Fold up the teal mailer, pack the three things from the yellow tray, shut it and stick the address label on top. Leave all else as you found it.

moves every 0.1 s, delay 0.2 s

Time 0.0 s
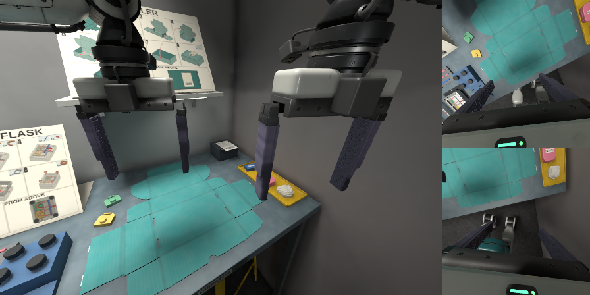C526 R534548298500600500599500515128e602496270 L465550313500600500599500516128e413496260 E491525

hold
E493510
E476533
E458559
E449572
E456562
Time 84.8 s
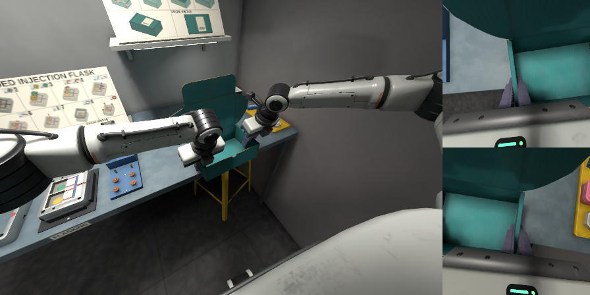C544 R527614367481593532585500552009e603533310 L480616337481593532586499552009e429543277 E478544

L506487501
R504521498 L504472499500499500504
R504514497497500498500 L503461496500500500500
R506506494497502498500 L500456494501501499513e492472496
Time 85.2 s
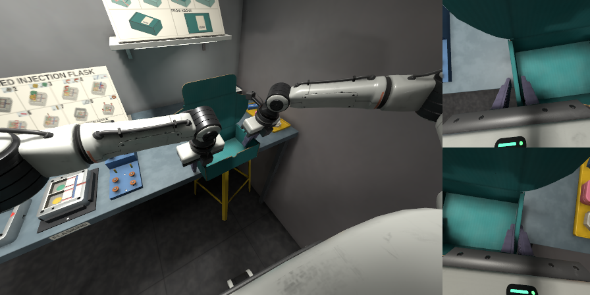C544 R528614367481593531585500552009e603533309 L480614336482594530586500551029e428542276 E478544

R515504486497507498500 L485459494504503498500e474475490
R524504478497512498500 L471465495506505497514e457485483
R524504478498512498500 L462471496508506496500e448491476
R520504482498510499500 L460474497508507495513e448493471
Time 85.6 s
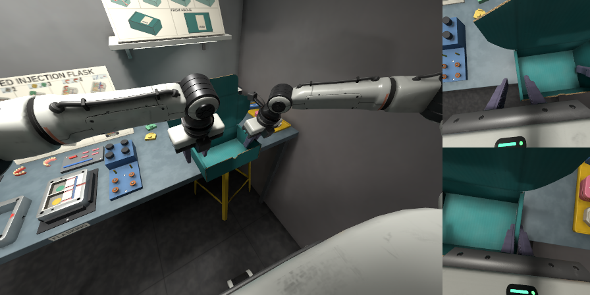C544 R529614365482593532587500550009e606533307 L480598333483593532587498550046e423532273 E478544

R513503489497506499500 L460476497508507495500e450497467
L462477497508506496507e456499466
L468481498506505497500
L477487499504504498500
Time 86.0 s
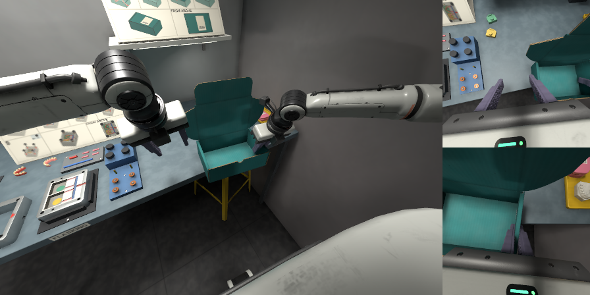C544 R537614357487593534594500535009e612534302 L463585331493589545590487540073e400529261 E478544

R501504499499500499500 L488494500502502499500
hold
hold
hold
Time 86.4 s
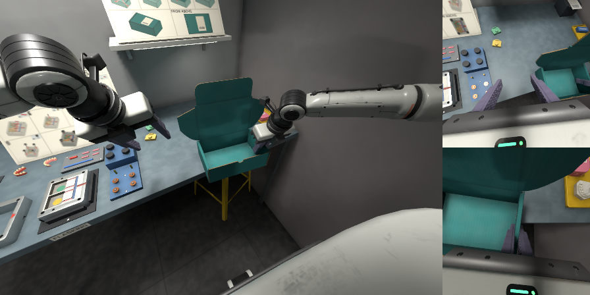C544 R538615357488593534594500535009e612534302 L451578330501585553592479532080e390530251 E478544

L500501500
L500501499
L500501498
L500500499
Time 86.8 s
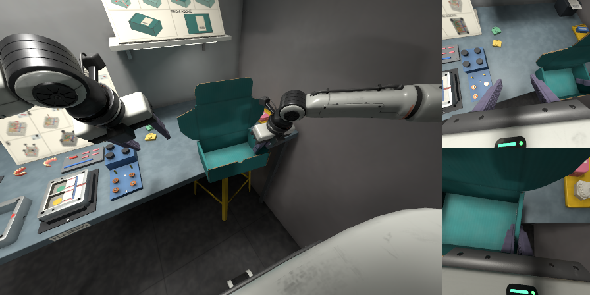C544 R538615357488593534594500535009e612534302 L451578330501585553592479532080e390530251 E478544

hold
hold
hold
B503500501
B512500506
